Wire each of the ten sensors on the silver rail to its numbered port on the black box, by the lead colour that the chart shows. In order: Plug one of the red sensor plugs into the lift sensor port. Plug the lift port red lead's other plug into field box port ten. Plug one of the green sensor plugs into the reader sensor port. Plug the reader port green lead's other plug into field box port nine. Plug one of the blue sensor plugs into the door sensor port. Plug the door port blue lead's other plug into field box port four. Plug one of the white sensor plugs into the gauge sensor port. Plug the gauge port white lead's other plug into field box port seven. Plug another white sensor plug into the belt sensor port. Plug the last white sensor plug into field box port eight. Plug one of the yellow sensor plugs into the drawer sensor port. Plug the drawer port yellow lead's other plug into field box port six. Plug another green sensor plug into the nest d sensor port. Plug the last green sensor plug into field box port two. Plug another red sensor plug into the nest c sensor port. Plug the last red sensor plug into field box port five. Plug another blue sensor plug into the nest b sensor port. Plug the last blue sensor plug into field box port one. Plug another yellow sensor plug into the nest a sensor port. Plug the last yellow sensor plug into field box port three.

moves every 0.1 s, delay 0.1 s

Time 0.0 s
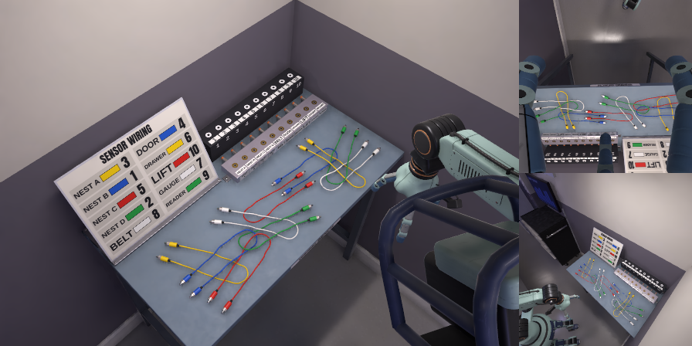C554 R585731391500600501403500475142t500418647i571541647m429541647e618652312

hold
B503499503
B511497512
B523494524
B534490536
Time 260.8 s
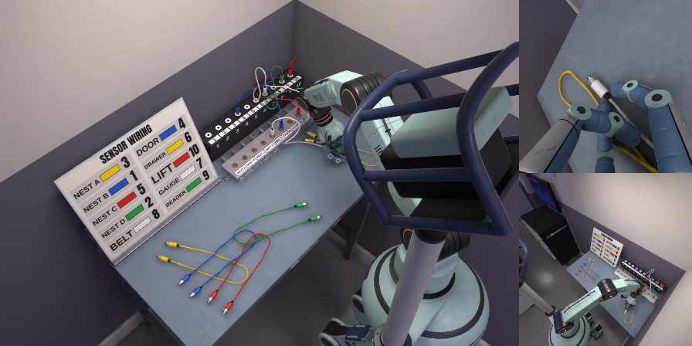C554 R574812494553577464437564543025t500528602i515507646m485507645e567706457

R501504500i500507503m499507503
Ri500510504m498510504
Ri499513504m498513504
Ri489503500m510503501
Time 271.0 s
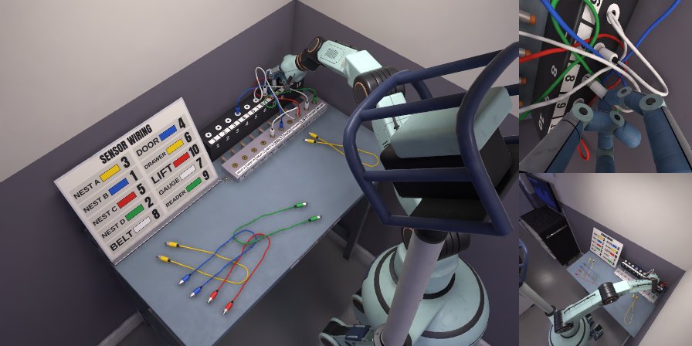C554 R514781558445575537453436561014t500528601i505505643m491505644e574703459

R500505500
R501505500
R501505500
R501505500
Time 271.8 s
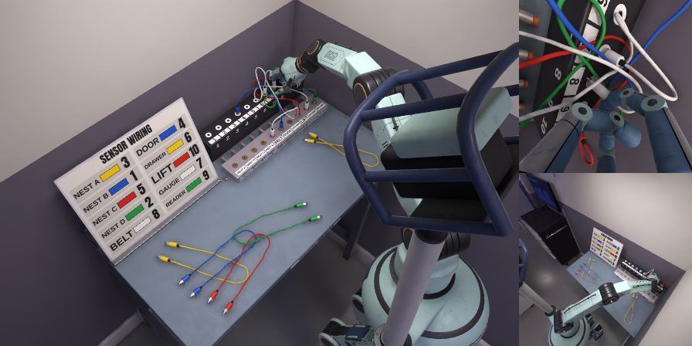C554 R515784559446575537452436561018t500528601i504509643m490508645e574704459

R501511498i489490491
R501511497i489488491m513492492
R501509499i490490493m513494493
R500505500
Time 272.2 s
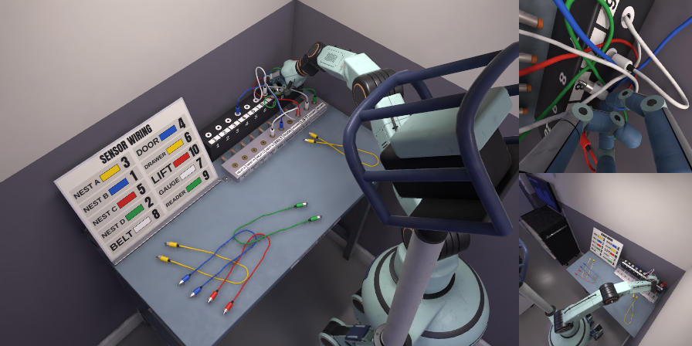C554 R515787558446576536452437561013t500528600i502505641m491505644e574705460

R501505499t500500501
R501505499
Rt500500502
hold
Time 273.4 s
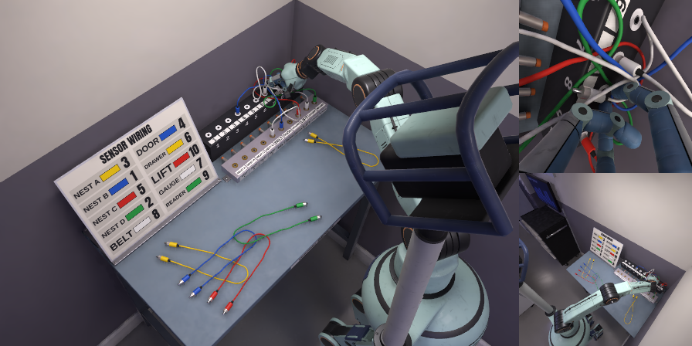C554 R515790558446576536452437561025t500528600i514509646m486508646e574706460

Ri500499500
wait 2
R500501500502502498500
R499502500504505495500
R499502499505506494500
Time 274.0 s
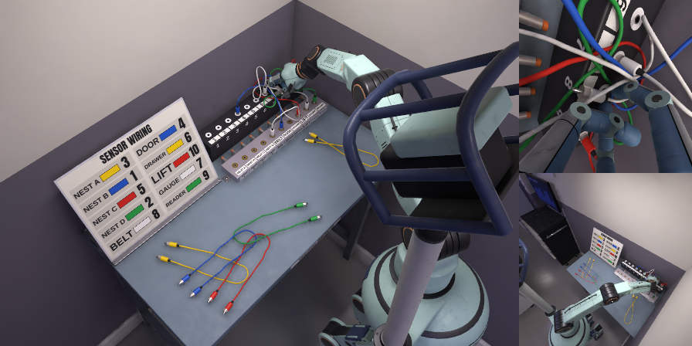C554 R515790558447576538452437561026t500529602i515508646m485509646e574706460

R499502499505505495500
R499503499504505495500
R499502500504505495500
R499502500503503496500i501499500
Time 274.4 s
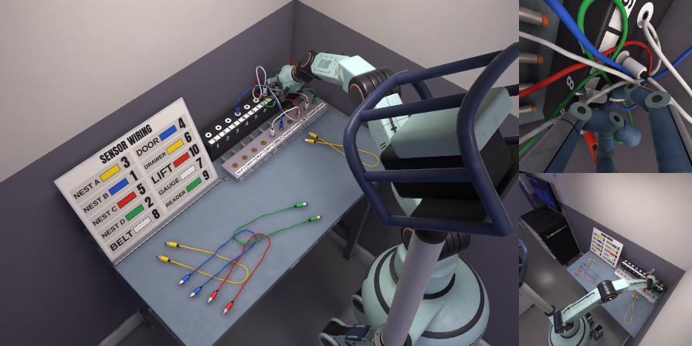C554 R515790558456577547452436560026t500528602i514510646m485509646e571702457

hold
R500500500
hold
hold
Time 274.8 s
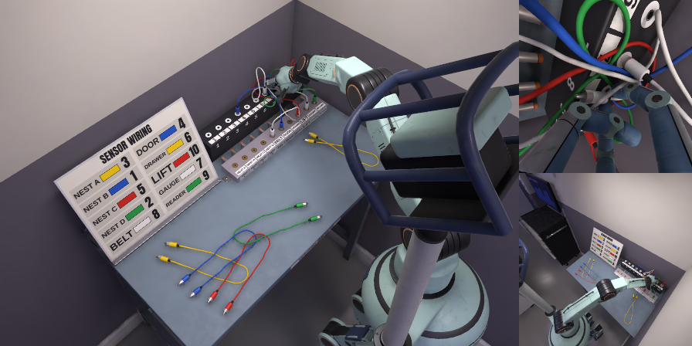C554 R515791558460577550452436560026t500529602i514509646m485509646e569702456

R499501501
R498502502
hold
hold
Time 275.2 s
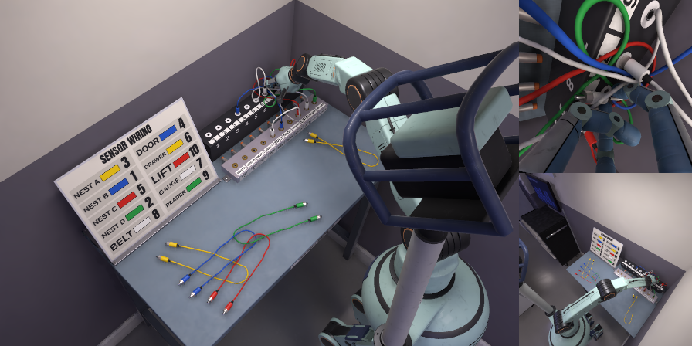C554 R515791558460577550452436560026t500528602i514509646m485509646e569702456

hold
Ri494496500m506496500
hold
hold
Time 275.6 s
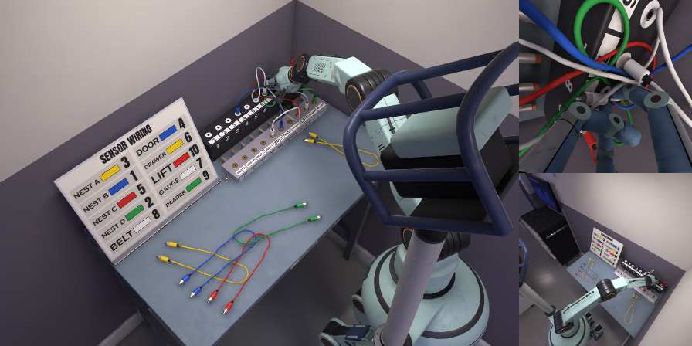C554 R515791558460577550452436560022t500528602i512507646m487507647e569702456

hold
hold
Ri498498500m503499500
Rt500500498i497497499m504499499
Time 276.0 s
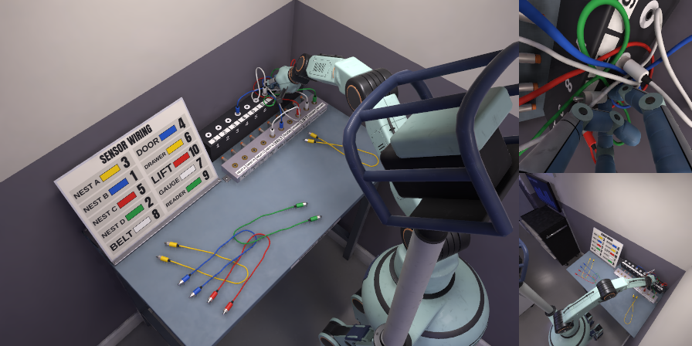C554 R515791558460577550452436560018t500528602i510506647m490505647e569702456

Ri496497499m505499499
Ri495496498m505499498
Ri494496498m505500498
Ri493496496m505500497
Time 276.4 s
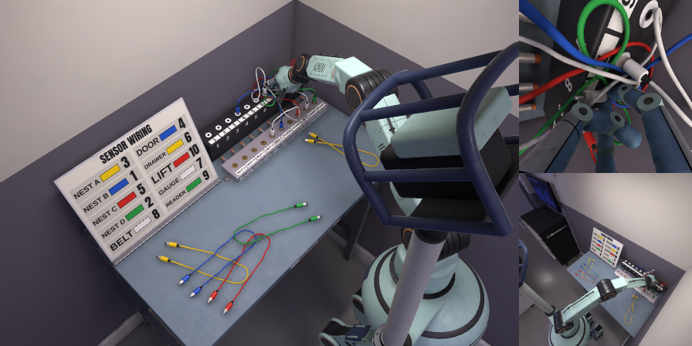C554 R515791558460577550452436560017t500528600i509505648m492505647e569702456

Rt500500501i492496495
Rt500500502i492496494m504500496
R500499501
R500496501
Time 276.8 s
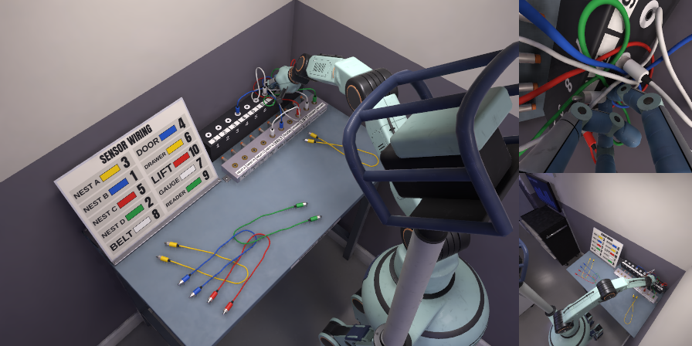C554 R515791558460577550452436560016t500528602i508504646m491504646e569702456

R500493501
R500491500
R500490500
R499489500
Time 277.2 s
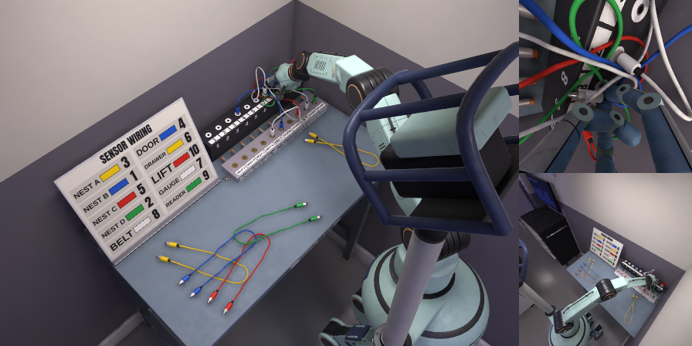C554 R515788559460577550452436560015t500528602i508503645m491504645e569701455

R499489501
R499489501t500500499i502503503m500501502
R500489501i505506505m502499502
R500490500t500500501i506507505m503498501
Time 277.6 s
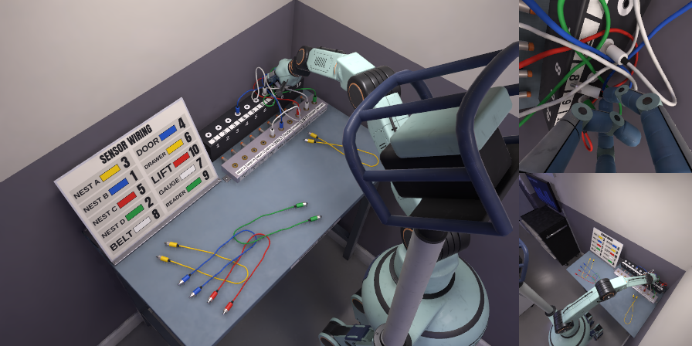C554 R514783559460577550452436560015t500529602i507503646m492506646e570699454

R499493500t500500501i502502501m500499501
R499495500i499498499m499500500
Ri498497498
Rt500500498
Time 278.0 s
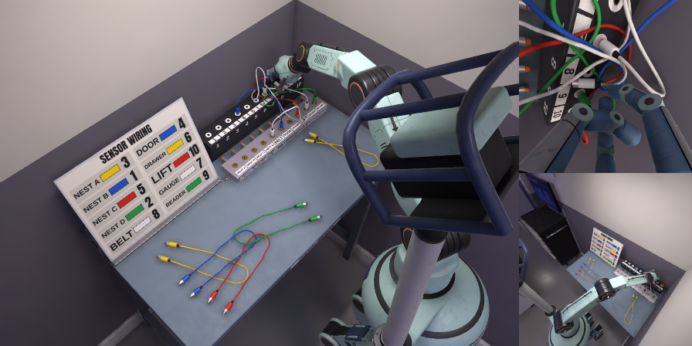C554 R514780559460577550452436560017t500528603i510506648m492504647e570698454

R500500500t500499498i504502499m495503500
Ri506503499m493504500
Ri506503500
hold
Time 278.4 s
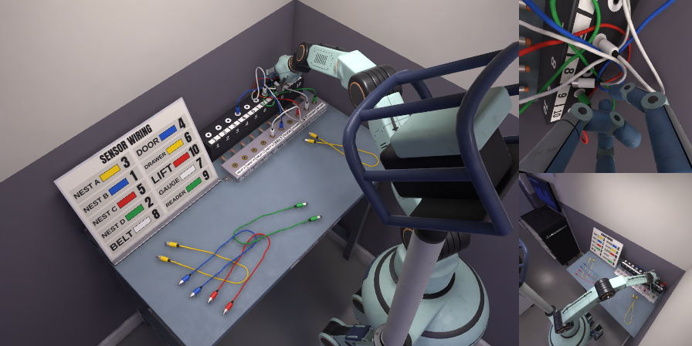C554 R514780559460577550452436560022t500528601i513507646m488507647e570698454

Rt500500501
Rt500501501
Rt500501502
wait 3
R500502501500494499500
R501504502499489498500
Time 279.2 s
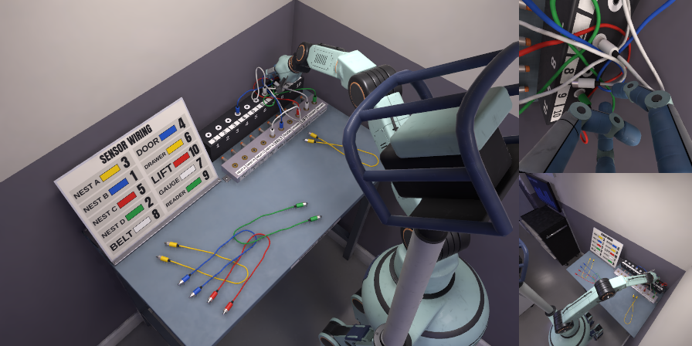C554 R514780559460577550451436559026t500529603i515508647m485509647e570698454

R502505502498487498500
R501504502498487498500
R500504502499487498500
R501504503499487499500
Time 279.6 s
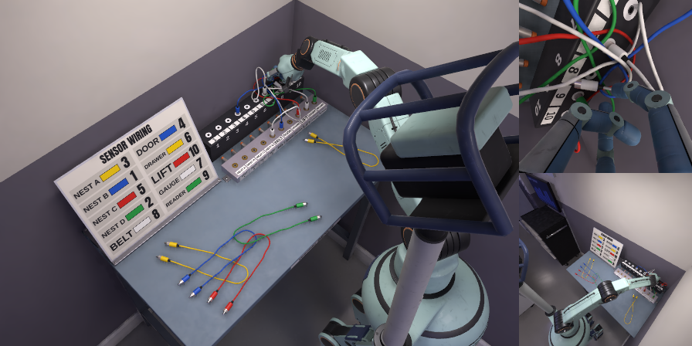C554 R514782559455579541440439551026t500529603i515508647m485509647e572703457

R501505502498486499500
R500505502498486498500
R500504503498487498500
R501504503499488498500
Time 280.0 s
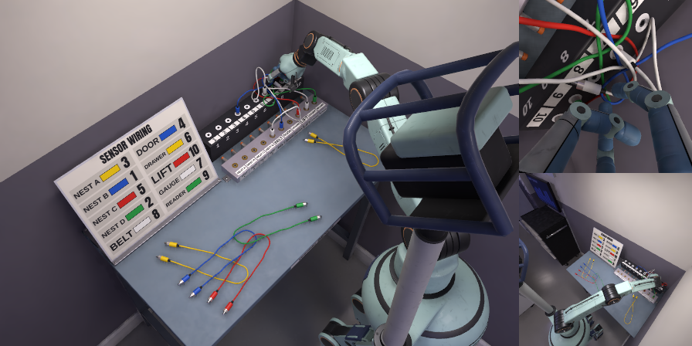C554 R514784560449582528427442538026t500529603i515508647m485509647e573711462

hold
R500501500500498500500
hold
hold
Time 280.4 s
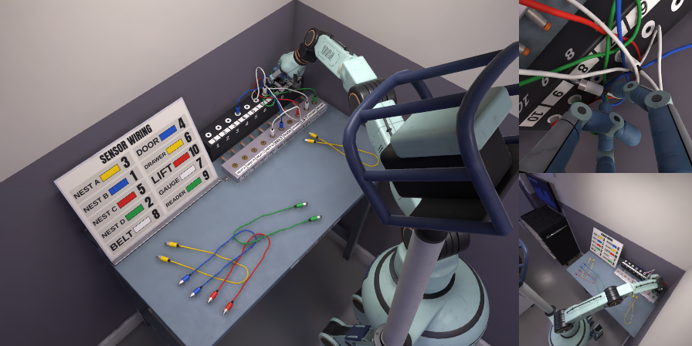C554 R515785560448583523424444531026t500529603i515508647m485509647e574718465

R499502501
R498504501
R498506501
R498506501
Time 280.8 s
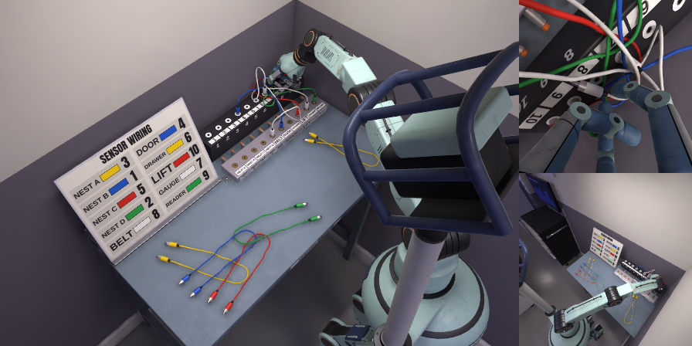C554 R514786561448583523424444531026t500529603i515508647m485509647e574719465

R498506501
R498505501
R499503500
hold
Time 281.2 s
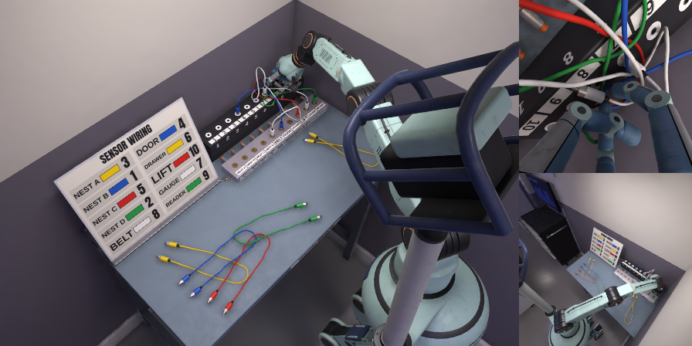C554 R513788561448583523424444532026t500529603i515508647m485509647e573722466

R500500500
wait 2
Ri490495499m508495500
Ri483491490m517490490
Ri483491490m517490490
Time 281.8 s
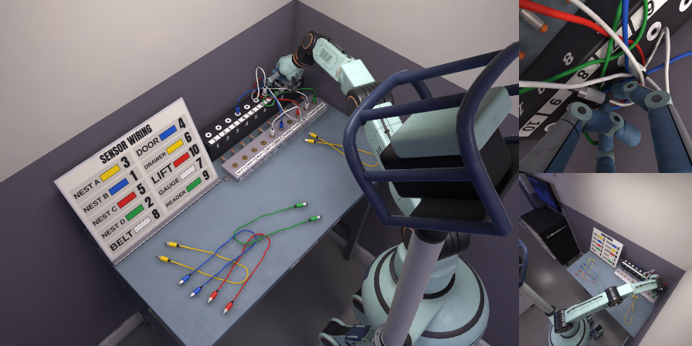C554 R513788561448583523424444532024t500529603i514508647m486508647e573722466

Ri484491489m517491489
Ri483494488m518495488
Ri481497488m519498488
Rt500500499i481499489
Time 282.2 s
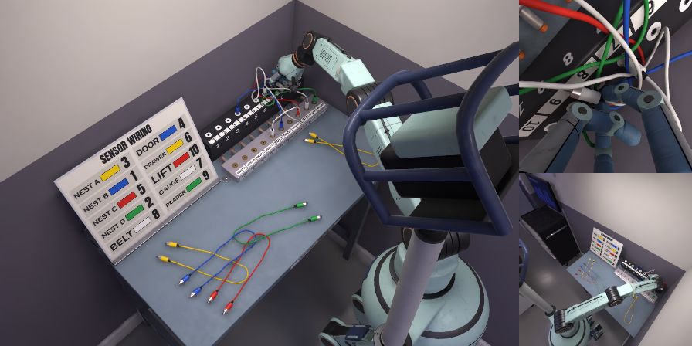C554 R513788561448583523424444531013t500529603i507499642m492499643e573722466

Rt500499498
Ri482499489
Rm519499489
hold
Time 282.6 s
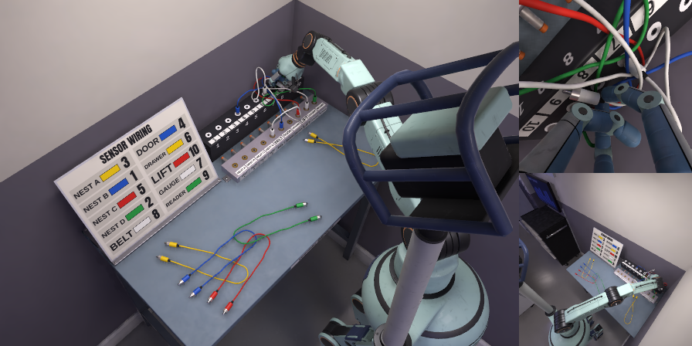C554 R513788561448583523424444532012t500528601i507499642m492499642e573722466

hold
R499495501
R497490503500500501500
R496485503503500504500
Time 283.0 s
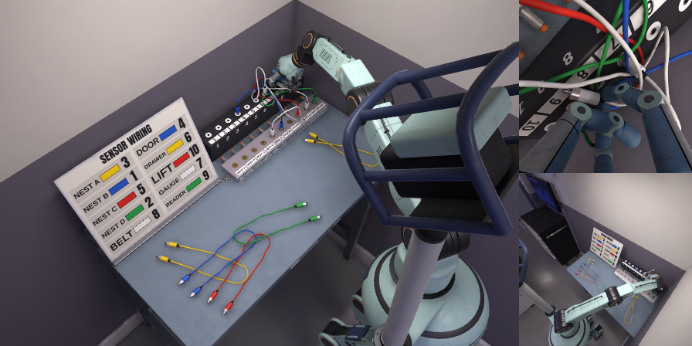C554 R513787561448583523424444532012t500528601i507499642m492499642e573722466

R497482503506500507500
R499477501508500508500
R501477499508500508500
R502478498508500507500
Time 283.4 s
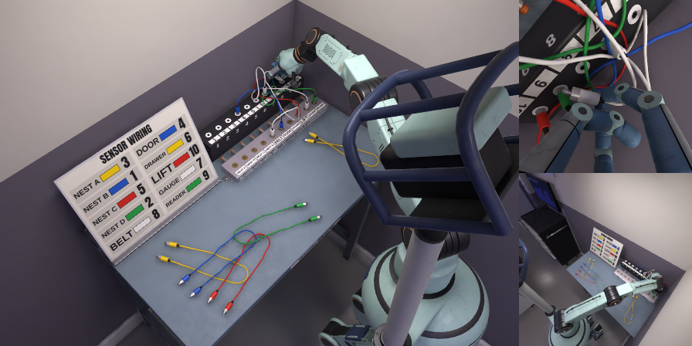C554 R512779562442576528429435527012t500528601i507499642m492499642e575714464

R503483498506500506500
R503490498503500504500
hold
hold
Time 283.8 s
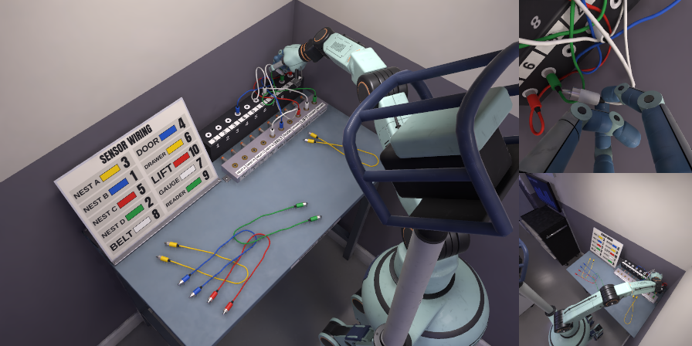C554 R512772562435568535435427521012t500528601i507499642m492499642e577704460

hold
R502487498
R504472496
R507459493
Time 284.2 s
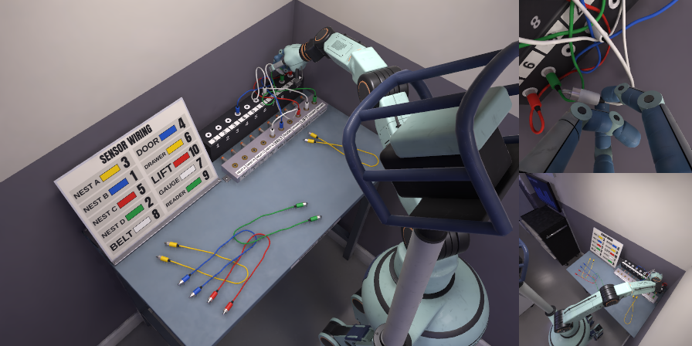C554 R513770561435567535435427521012t500527601i507499641m492499642e577703459

R508452492
R509449491
R509449491
R509450489499501498500
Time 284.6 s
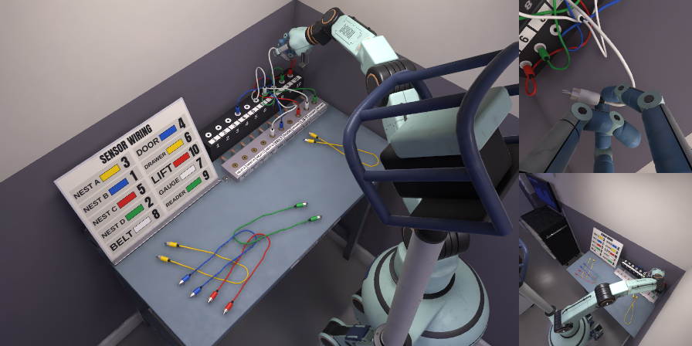C554 R516750558435567535435427521012t500528601i507499641m492499642e580692454

R511454485497502496500
R514475471494504493500
R517498459491506491500
R517513454491506490500
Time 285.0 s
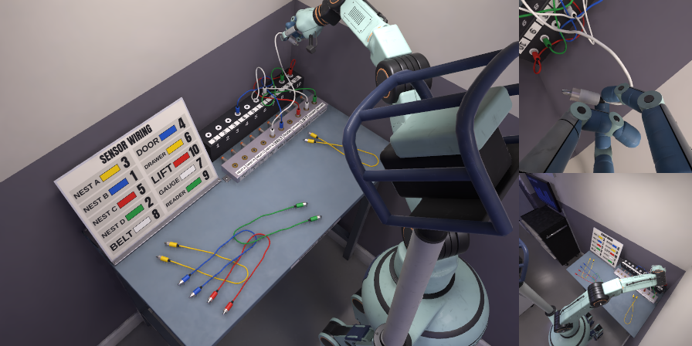C554 R522732550440572534432431526012t500528601i507499641m492499642e582681445

R517521455492506491500
R516526456492505492500
R515528456492505492500
R515529458493505492500
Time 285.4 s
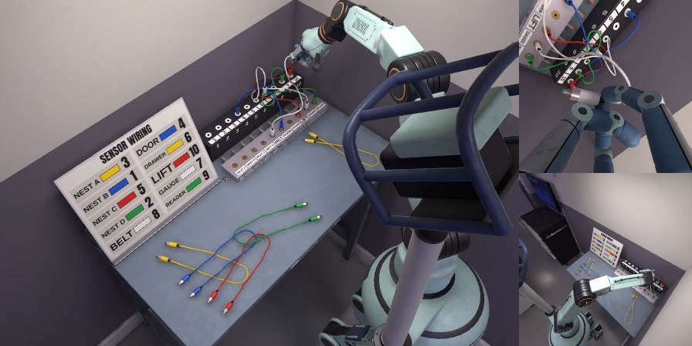C554 R530740531453583530427444540012t500528601i507499641m492499642e584669431

R515531458493504492500
R514532459493504492500
R514532461493504492500
R514533461493504493500
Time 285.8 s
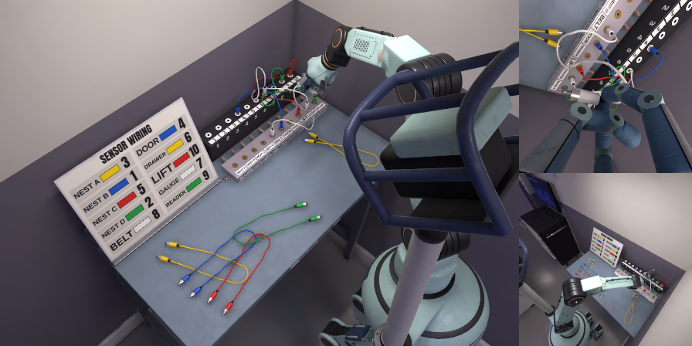C554 R537754512464590525425456550012t500528601i507499641m492500642e585663421

R514533461493505493500
R513534462494505493500
R513535463494504493500
R513536464493504493500
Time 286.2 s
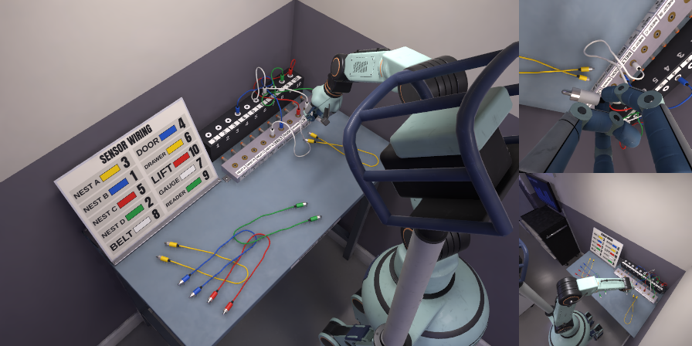C554 R543769495475595519425469559012t500527601i507499641m492500642e585661416

R512537465493504493500
R511538467494504493500
R511539468494505493500
R510541470493505492500
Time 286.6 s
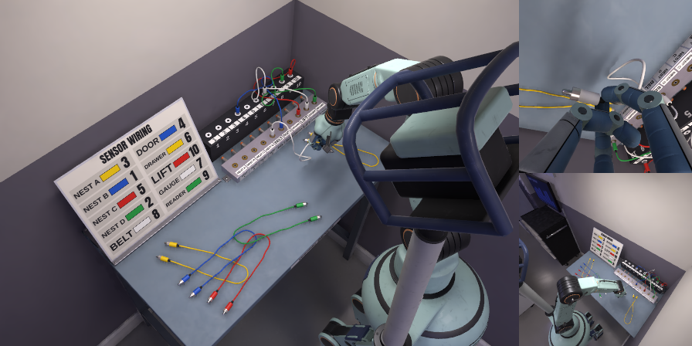C554 R548783482485598512426481565012t500528601i507499641m492500642e583662417

R509543474493505492500
R506539484495504494500
R503532493497502496500
R501525497498501498500
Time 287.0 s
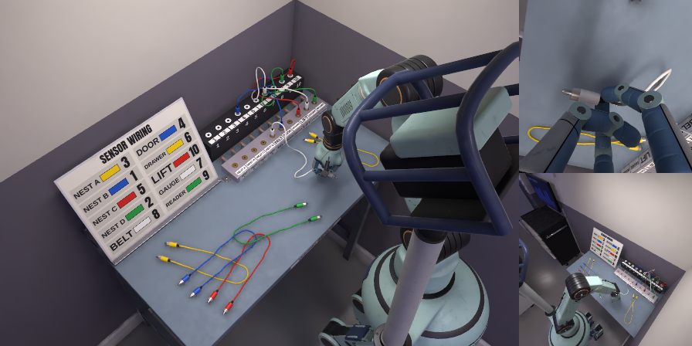C554 R553804469497600503431496572012t500528601i507499641m492500642e576668425

R500517499
R500509500
R500503500
hold
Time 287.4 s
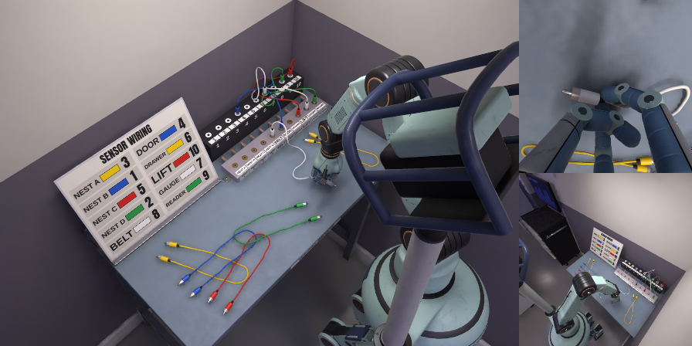C554 R553812468499600501431499573012t500528601i507499641m492500642e573673430

hold
Ri509505501m492505499
Ri508505499
Rt500501501i508505499m492504499
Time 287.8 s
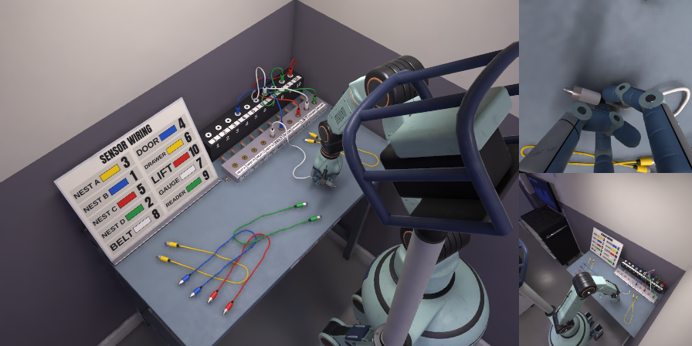C554 R553812468499600501431498573015t500528601i509501641m490501641e573673430

Rt500501502i511507503m489507503
Ri506505504m495505504
Ri501504504m499504504
Rt500500498i498502503m502502503
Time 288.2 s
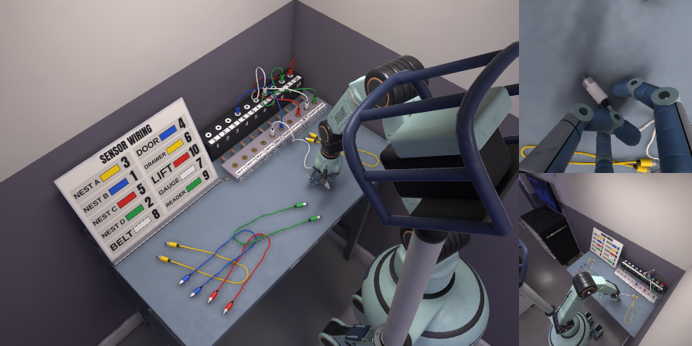C554 R553812468499600501431498573031t500529603i519508644m480508644e573673430

Rt500499498
Rm502500501
Ri499500501
hold
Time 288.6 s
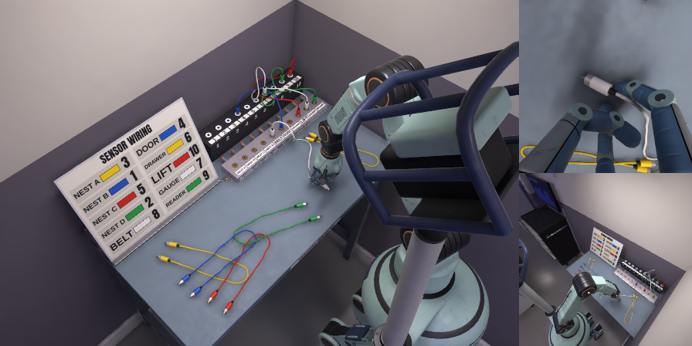C554 R553812468499600501431498573029t500528601i517509646m483509646e573673430

hold
R498500497t500501501
R495500493t500501502
R494499492
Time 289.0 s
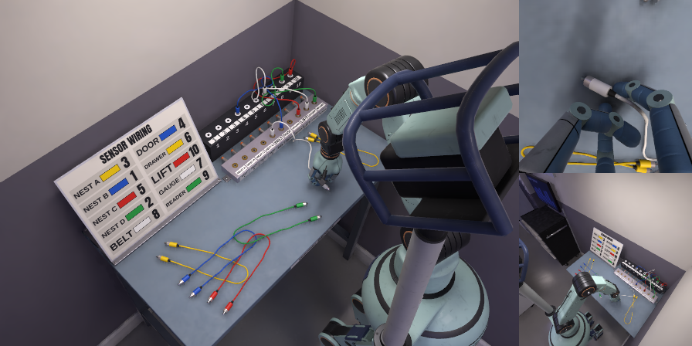C554 R553812467499600501431498573028t500528601i517509647m483509646e573673430

R495497493
R497498496
hold
hold
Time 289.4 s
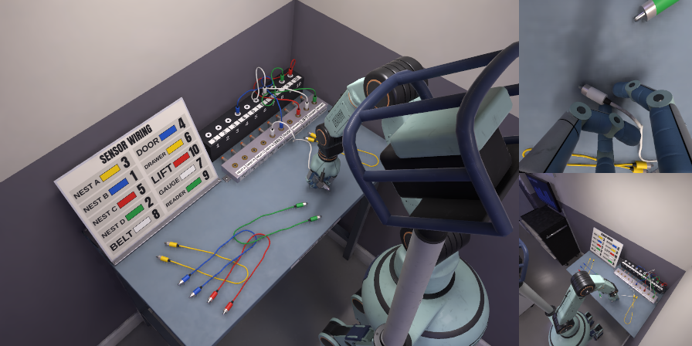C554 R551811465499600501431498573028t500529603i517509647m483509646e572672428

R500500500
R500499500500499500500
R499498500498494498500
R499497500496489495500
R498496501496487494500
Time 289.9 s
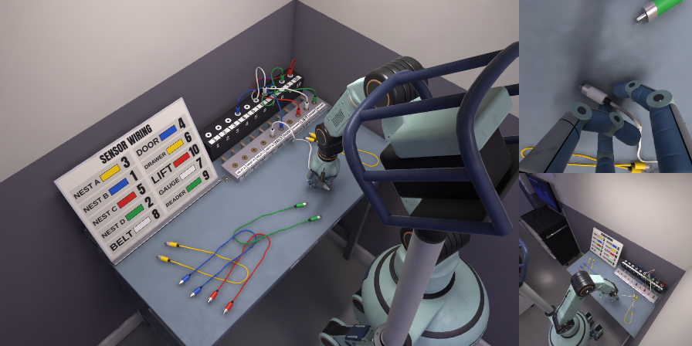C554 R551811465500600500428500570028t500529603i517509647m483509646e572672428

R498496500496486495500
R498496500495486495500
R499496501495488495500
R499497501497493496500
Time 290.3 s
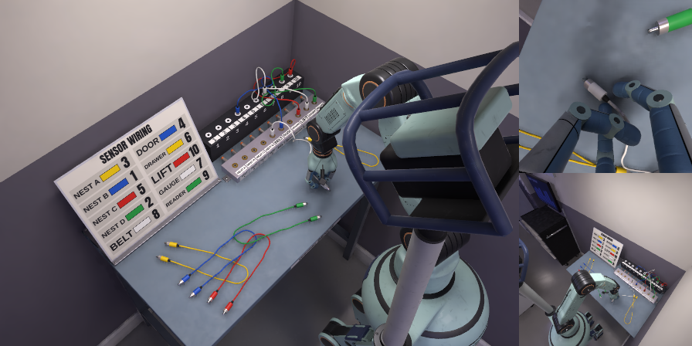C554 R550809465509599495416511553028t500529603i517509647m484509646e569673429

R500499500
hold
hold
Ri492495500m508496501
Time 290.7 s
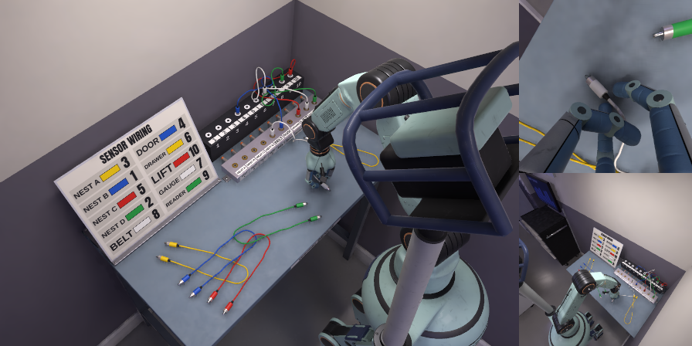C554 R551808465513599493413515548028t500529603i517509647m484509646e569674429

Ri483491491m517491491
Ri483491490m517491490
Ri484491489m516491489
Ri483494488m517494488
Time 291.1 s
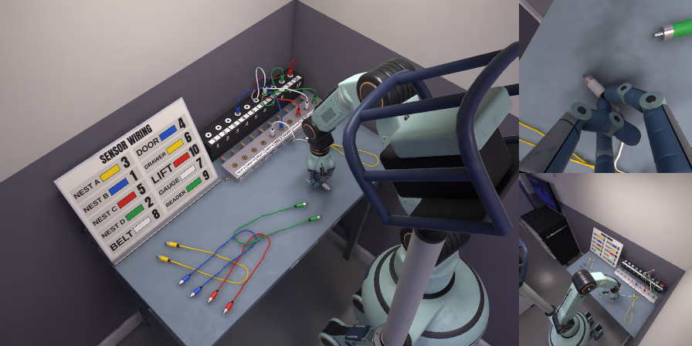C554 R551808465513599493413515548015t500529603i508501643m491502643e569674429

Ri481497488m519497488
Ri481499489
Rt500500498m518499489
Rt500499498
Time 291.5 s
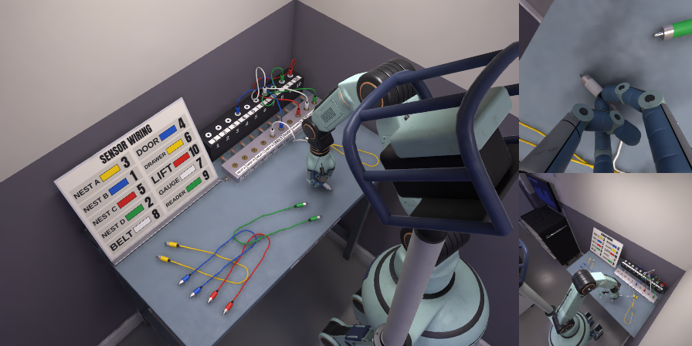C554 R550808465513599493413515548014t500529603i508499642m492500642e569674429

Ri482499489
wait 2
R500487500
R499473501501499501500
R497464508503500505500
